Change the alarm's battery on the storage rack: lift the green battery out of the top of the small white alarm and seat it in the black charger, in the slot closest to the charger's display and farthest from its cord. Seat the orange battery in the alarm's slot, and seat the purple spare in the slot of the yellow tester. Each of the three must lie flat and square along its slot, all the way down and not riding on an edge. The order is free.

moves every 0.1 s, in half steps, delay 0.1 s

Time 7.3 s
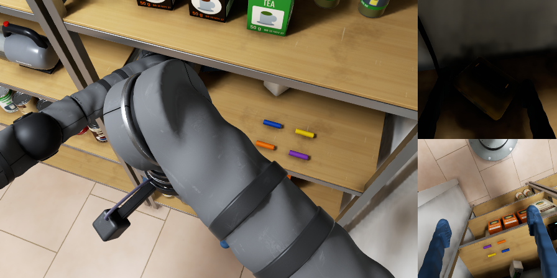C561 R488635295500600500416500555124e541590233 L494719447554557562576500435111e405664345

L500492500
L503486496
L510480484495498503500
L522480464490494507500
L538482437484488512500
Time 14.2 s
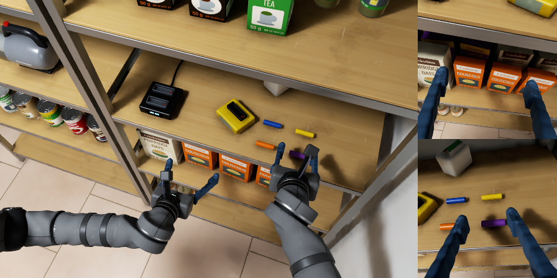C561 R548711360524560576596500470063e546661229 L479741361529550581594500466123e377711311

R512502510
hold
hold
hold
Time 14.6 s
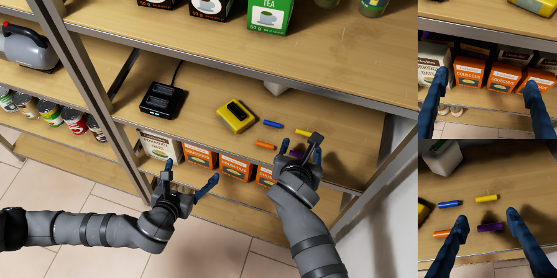C561 R549712361526564572594500467063e545660232 L479741361529550581594500466123e377711311

hold
R502506504
R501512506
R503522510500502500500
R504528512500504500500
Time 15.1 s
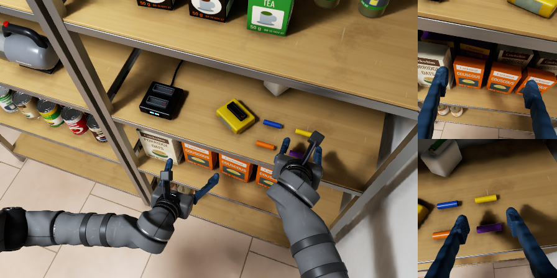C561 R550713362526564572594500467063e545661233 L479741361529550581594500466123e377711311

R503530510
R502530508
R500524504
R501518502
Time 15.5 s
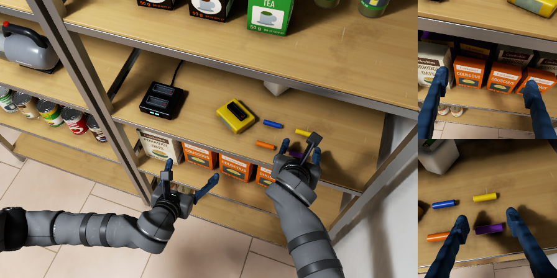C561 R550717364527564572594500465063e543663235 L479741361529550581594500466123e377711311

hold
R500506500
hold
hold
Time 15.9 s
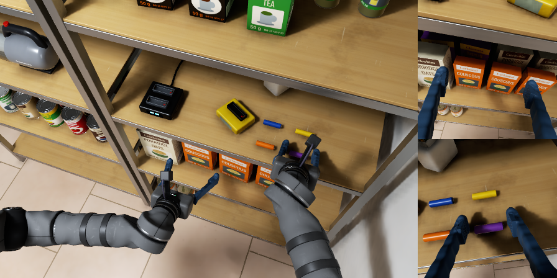C561 R550719364527564572594500465063e543664235 L479741361529550581594500466123e377711311

hold
R500500500500500500477
hold
hold
hold
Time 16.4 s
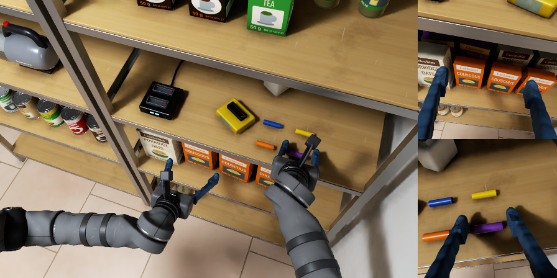C561 R550719364527564572594500465056e543664235 L479741361529550581594500466123e377711311

hold
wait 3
R500490500500500500490
R499480503499502503500
R489468514498504505500
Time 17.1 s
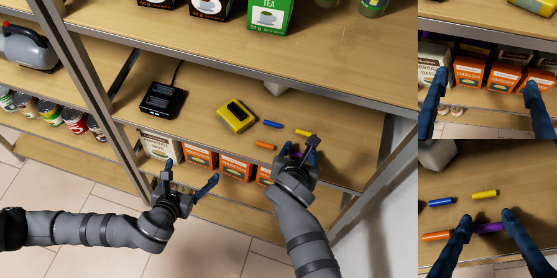C561 R550719364527564572594500465048e543664235 L479741361529550581594500466123e377711311

R477462529494510510500
R452462553491520513500
R432466574487532515500
R416470586487542513500
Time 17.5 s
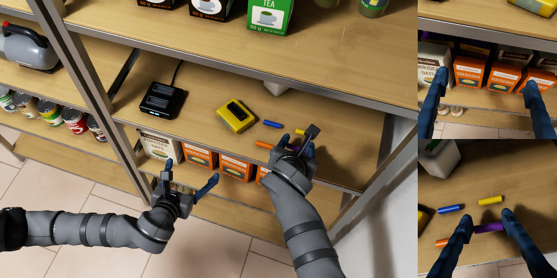C561 R546713369528568568591504459047e540661245 L479741361529550581594500466123e377711311

R407470591487546511500
R400468587492548502500
R400464583496548496500
R406464571499542489500
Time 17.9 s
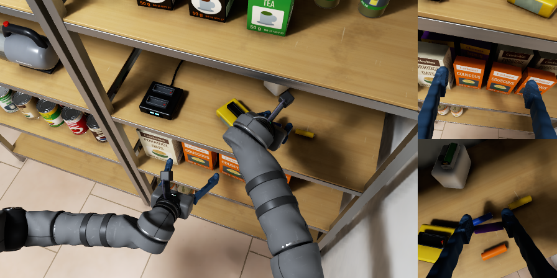C561 R532708383539574555578505438047e523659268 L479741361529550582594500466123e377711311

R418468559504536485500
R435478541505524484500
R452490528506516486500
R470498517
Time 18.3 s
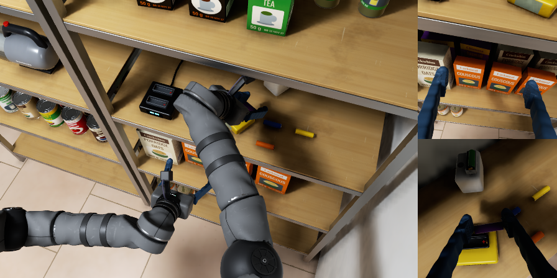C561 R519704392554569548566501425047e507657281 L479741361529550582594500466123e377711311

R485504510
R496504504501502497500
hold
R498502501
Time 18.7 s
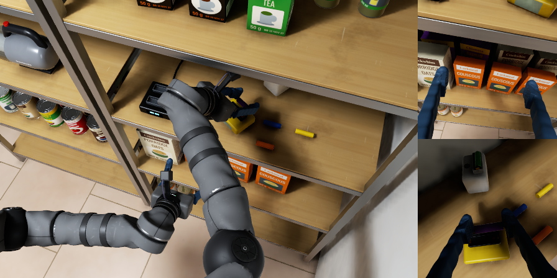C561 R516704393557567547564500423047e504657283 L479741361529550581594500466123e377711311

hold
hold
R498502501
R494502501
R492504502
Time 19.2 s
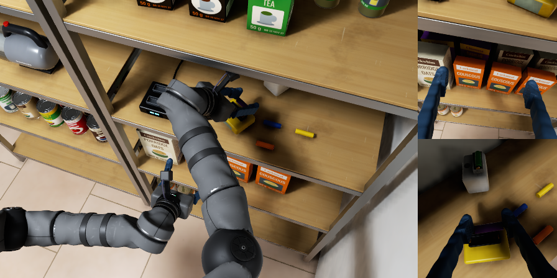C561 R516704393558567547563500423047e503658283 L479741361529550581594500466123e377711311

R490506503
R490508503
R488508504
R488508504
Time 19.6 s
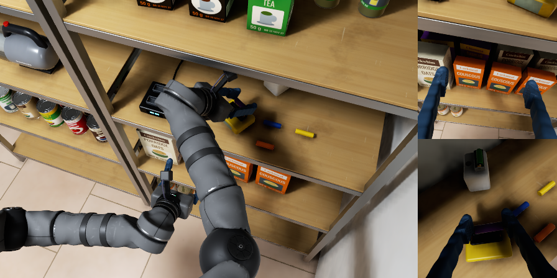C561 R514705394558567547563500423047e502658284 L479741361529550581594500466123e377711311

R490508503500502500500
R490510503
R492510502
R494512501
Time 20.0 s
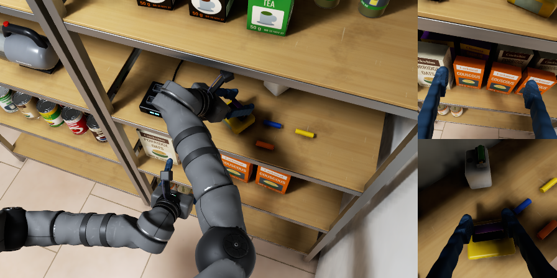C561 R513707394558567547563500422047e500658284 L479741361529550581594500466123e377711311

R496512500
R496514500
R497514499
R500512500
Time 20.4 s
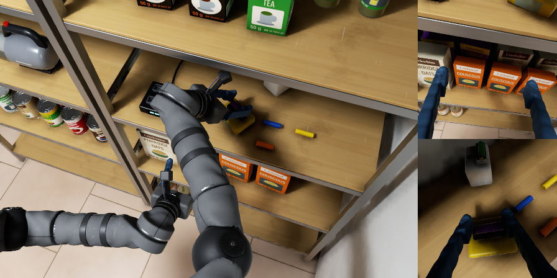C561 R512709394558567546563500422047e499659284 L479741361529550581594500466123e377711311

R500510500
R500508500
R500508500
R500508500
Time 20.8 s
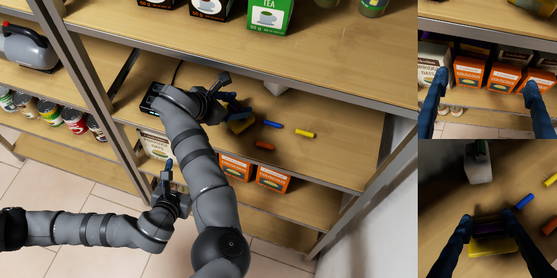C561 R512710394558567546563500422047e499660284 L479741361529550581594500466123e377711311

R500508500
R500500500
hold
hold
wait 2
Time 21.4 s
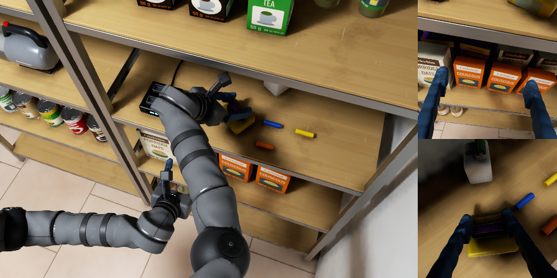C561 R512711394558567547563500422047e499660284 L479741361529550581594500466123e377711311

hold
R500500500500500500510
hold
hold
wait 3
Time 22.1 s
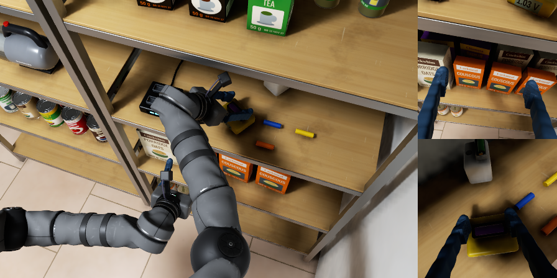C561 R512711394558567547563500422058e499660284 L479741361529550581594500466123e377711311

R499492498
R497482495
R503478483503498501500
R511478468504494503500
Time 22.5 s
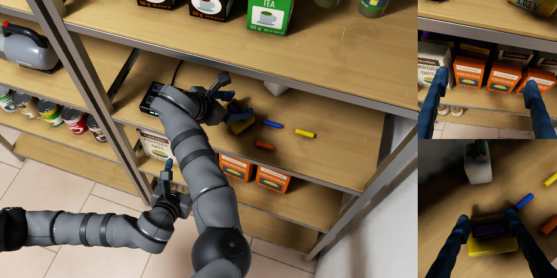C561 R512709394558567547563500422058e500660284 L479741361529550581594500466123e377711311

R525488443508486503500
R537494421511478504500
R550506404514472502500
R560516392515470504500
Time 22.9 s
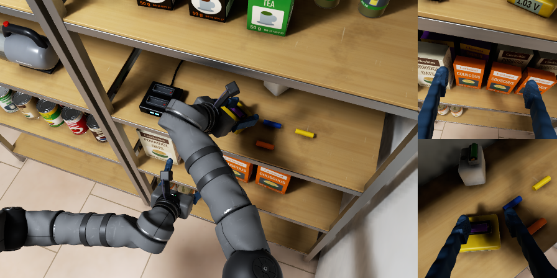C561 R517707383552565556570505429058e517664271 L479741361529550581594500466123e377711311

R566526385516468501500
R569532383516466501500 L500498500
R572538384514466497500 L500492500
R574542388514468497500 L503482501
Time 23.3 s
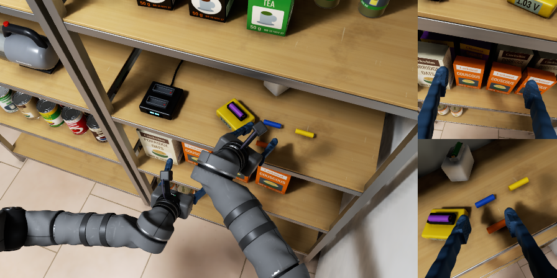C561 R528711366541559569581511443058e537667245 L479740361529550581594500466123e377711311

R574550392513470496500 L506466504499502503500
R576554397513472494500 L512448510497504504500
R579560403510474493500 L522426518495508507500
R581566406508476489500 L532408529493514508500
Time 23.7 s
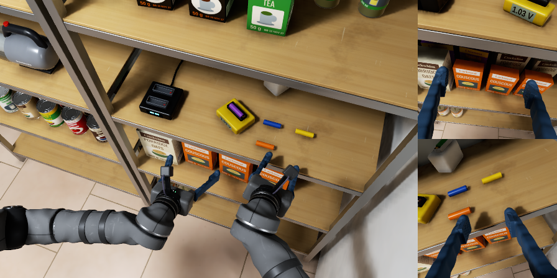C561 R540720350531553579589512457058e546666221 L481733362530552580593501464123e378710312

R583574412505478488500 L546400540490520507500
R584580418503482487500 L555402548487524506500
R577578430500486487500 L564412557487528506500
R568572444498492487500 L570424564488528504500
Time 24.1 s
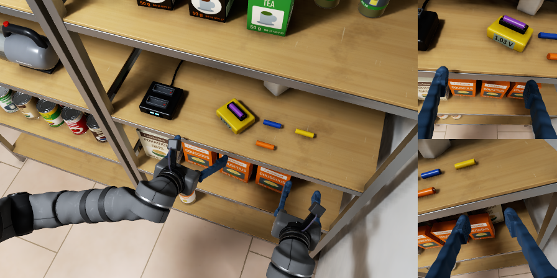C561 R553731337526549583594507467058e547666206 L488718369537558573589502454123e384704321

R553558463496498488500 L568446565490526503500
R541544475496502491500 L561468559491520500500
R526530485 L546488548496514500500
R516518492 L534500537497508499500
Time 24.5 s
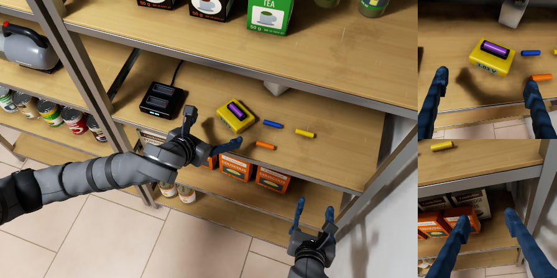C561 R561739332528549582594501467058e546669204 L498712378544561565582501443123e389695330

R507510496499502498500 L520506523
L512508514
hold
hold
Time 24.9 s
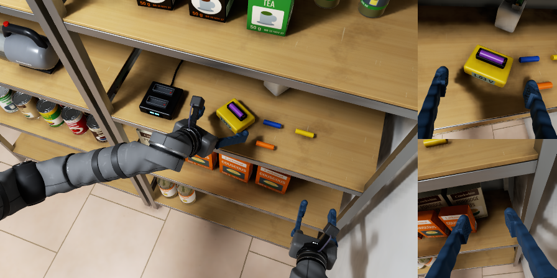C561 R562741331529550582594500467058e545670204 L501713382546562564581500442123e391693331

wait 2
L504506504500502500492
L510510511
L516518519500500500500
L520524523
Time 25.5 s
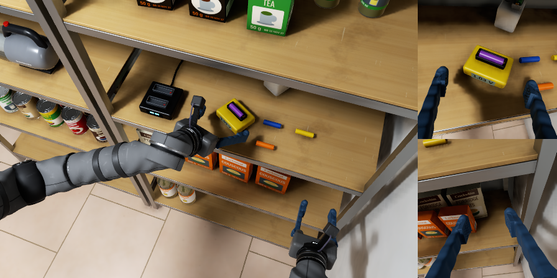C561 R562741331529550582594500466058e545670204 L502714383546562564581500441117e391692332

L525526528
L524524530
L522520531
L520518526
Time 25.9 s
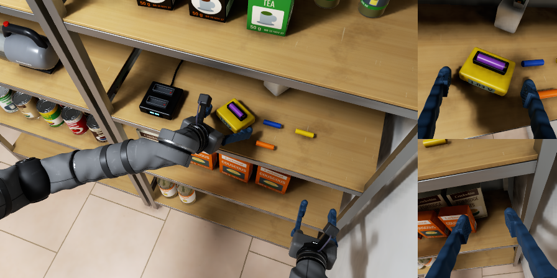C561 R562741331529550582594500466058e545670204 L505718387546562564581500442115e394690333

L517512521
L514508515
hold
L505502506
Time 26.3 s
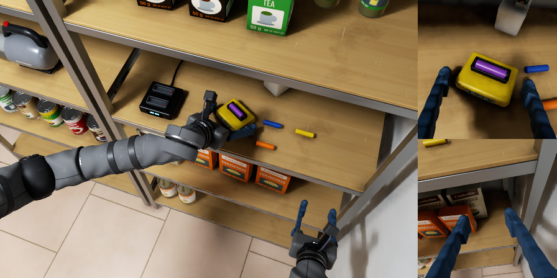C561 R562741331529550582594500466058e545670204 L508720390546562564581500442115e397688333

hold
hold
hold
hold
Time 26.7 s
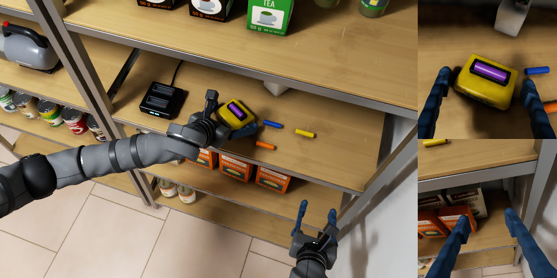C561 R562741331529550582594500466058e545670204 L509720391546562564581500442115e397688333

L500500500500498500464
hold
hold
L498500501500500500500
hold
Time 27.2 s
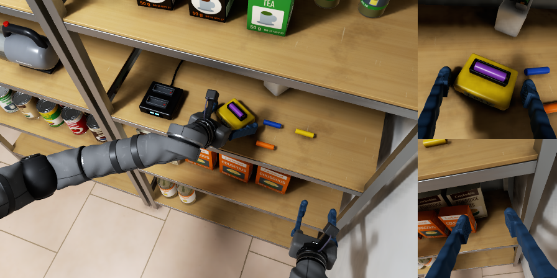C561 R562741331529550582594500466058e545670204 L509720391545562564582500442099e397688333

hold
hold
hold
hold
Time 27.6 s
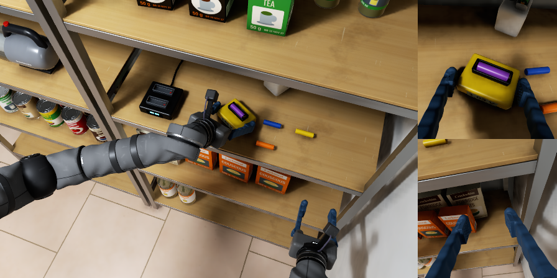C561 R562741331529550582594500466058e545670204 L508720391546562564582500442098e397688333

hold
L500492500
L500484504
L498480523504504498500
L496482546505510497500
L491486580509514496500
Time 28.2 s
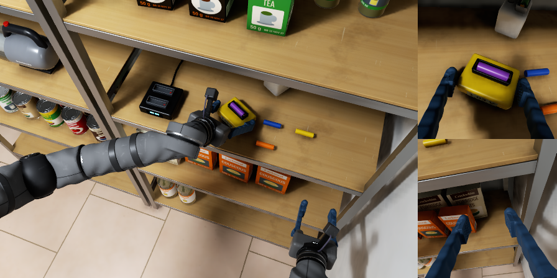C561 R562741331529550582594500466058e545670204 L508718393546561564581501441098e396686335

L485490605512518496500
L478490622512518496500
L473492630510518497500
L467494632505516497500
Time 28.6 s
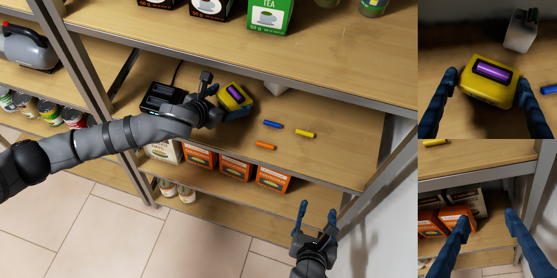C561 R562741331529550582594500466058e545670204 L506716409553557563575503434098e392680342

L461496633502512499500
L455500630496506502500
L453502621494502501500
L454506605490498503500
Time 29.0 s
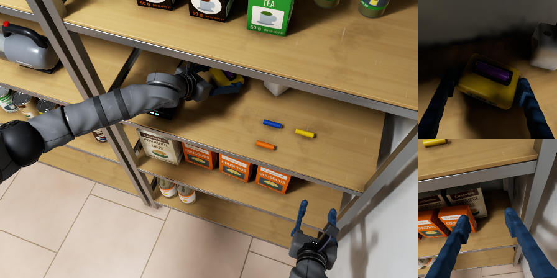C561 R562741331529550582594500466058e545670204 L500717429557557560571503430098e392670348

L459508583490494503500
L469512558493494504500
L478514536495494503500
L487514520496496502500
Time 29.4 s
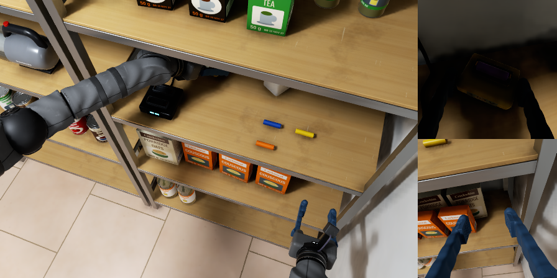C561 R562741331529550582594500466058e545670204 L494718442555560558572501431098e397664349

L494512510
hold
hold
hold
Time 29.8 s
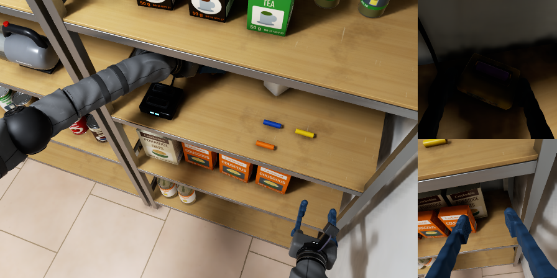C561 R562741331529550582594500466058e545670204 L492720444554561558573500432098e399663348

hold
L500502500500500500518
hold
hold
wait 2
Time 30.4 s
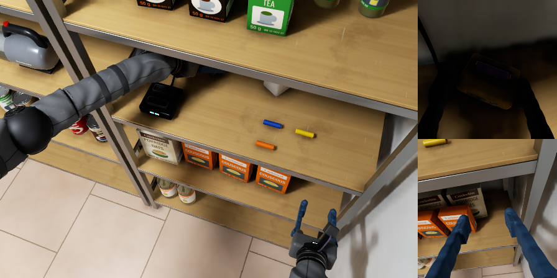C561 R562741331529550582594500466058e545670204 L492720444553561558573500432116e399663348

hold
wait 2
L499494498
L498488496
L494476492
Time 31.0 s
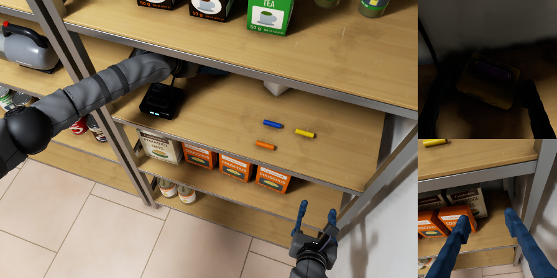C561 R562741331529550582594500466058e545670204 L492719443554561558573500432116e398663349

L495466485500498500500
L511454468504498500500
L535448449508498498500
L563456433513502496500
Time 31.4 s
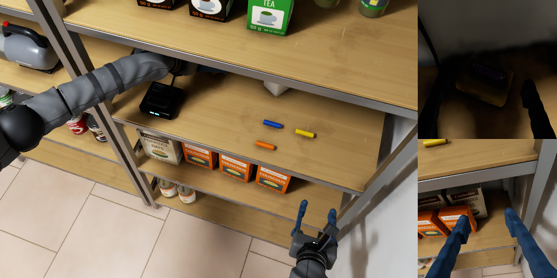C561 R562741331529549582594500467058e545670204 L494713439553560560574501433116e393665350

L583468423516508492500
L597480416516514488500
L604486413514518484500
L606490412513520482500
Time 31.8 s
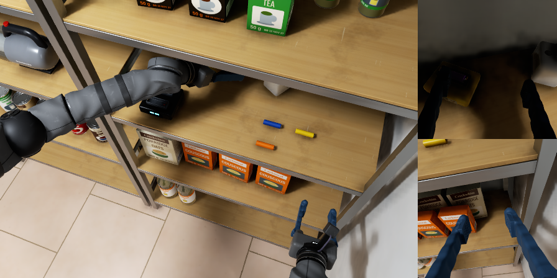C561 R562741331529550582594500466058e545670204 L508709427559552561570503429116e396668348

L602490414513522480500
L593494422511522481500
L579498434507520483500
L560504455505514488500
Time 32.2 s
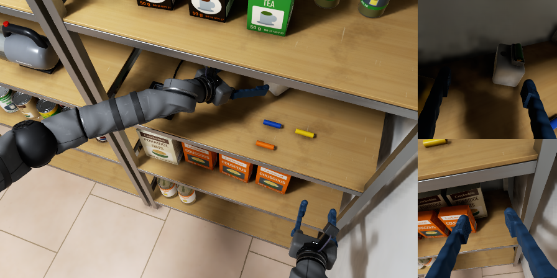C561 R562741331529550582594500466058e545670204 L523708415571542557562501422116e401671343

L543506470503510492500
L526508485
L515506495
hold
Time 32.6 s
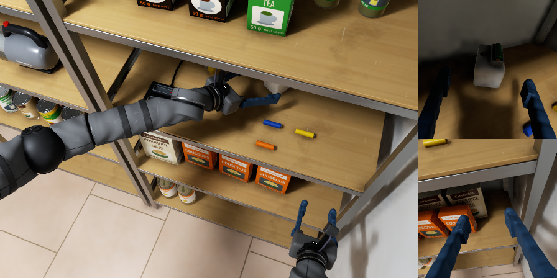C561 R562741331529550582594500466058e545670204 L528709411574539554559500419116e405671341

hold
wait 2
L502502499500500500466
hold
L503504501
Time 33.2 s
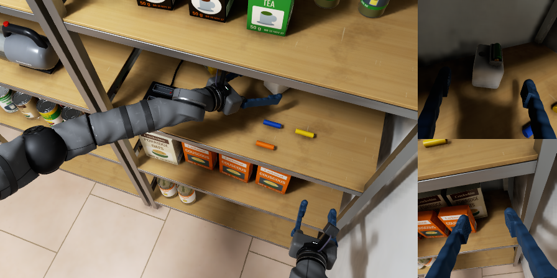C561 R562741331529550582594500466058e545670204 L529709411575539554559500419115e406671341

L504506503
L506508504
L509510505500498500500
L512512507501496497500
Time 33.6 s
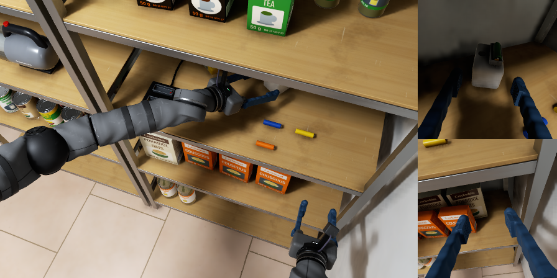C561 R562741331529550582594500466058e545670204 L530710412574539554559500419082e408670340

L516514510501494497500
L520516513501494497500
L522514513
L520512513
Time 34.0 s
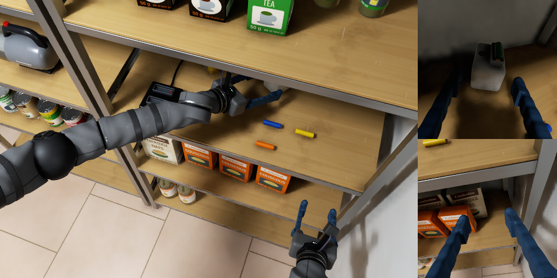C561 R562741331529550582594500466058e545670204 L533713413574538556561500421082e415669336

L517506512502498499500
hold
L507500505
hold
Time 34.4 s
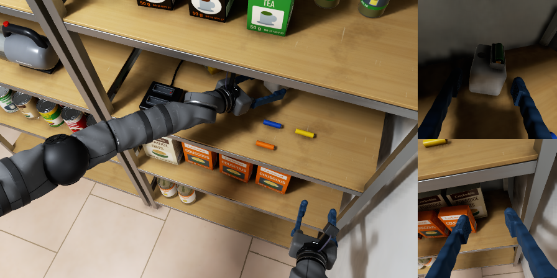C561 R562741331529550582594500466058e545670204 L535713415573537557561500421082e422664331

hold
hold
hold
hold
L498500501500500500464
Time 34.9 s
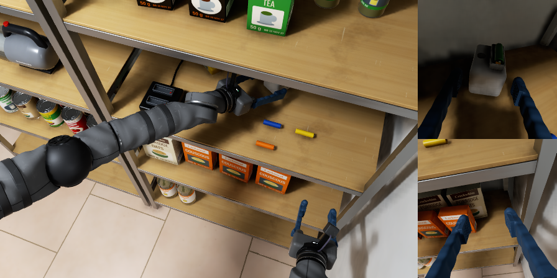C561 R562741331529550582594500466058e545670204 L535713415573537557561500421082e423664330

hold
hold
hold
L502500499
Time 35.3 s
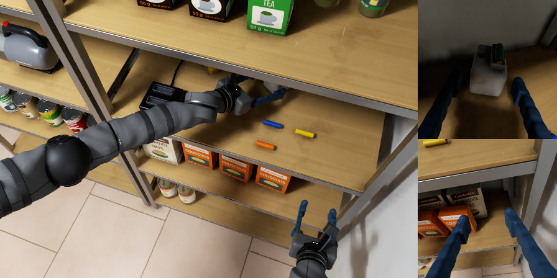C561 R562741331529550582594500466058e545670204 L535713415573537557561500421064e423664331

hold
hold
hold
hold
